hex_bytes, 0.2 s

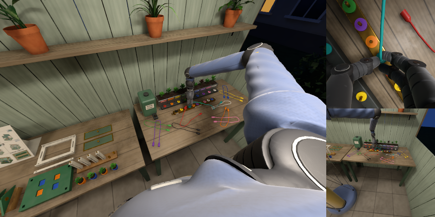R 280 821 793, 17 98 -3, -21 1 -98, 0, tips 0 -13 175, 15 8 177, -15 6 176. Base. Camera 1737, 0 75 66, 100 0 0

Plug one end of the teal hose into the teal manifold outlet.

814813814800800800FFF8007FC80280080780080080E7FD800800800
